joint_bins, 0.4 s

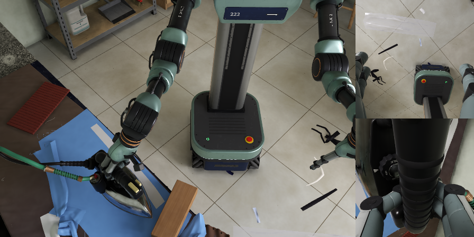R joints 65 13 43 -17 -88 33, 730 -477 174, 23 -44 -87, 62 -62 48, 0, tips 0 -4 143, 12 1 143, -12 3 144. L joints 54 0 58 0 -112 90, 658 236 109, 0 0 -100, 0 -100 0, 126, tips 0 75 145, 12 -74 147, -12 -74 147. Torso joints 639. Camera 1177 -269 1044, -60 -1 -80, -2 100 0

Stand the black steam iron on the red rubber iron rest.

108 141 164 135 108 132 1 128 128 128 128 128 128 128 128 128 128 128 129 128 128 128 255 128 128 128 128 128 128 128 128 128 128
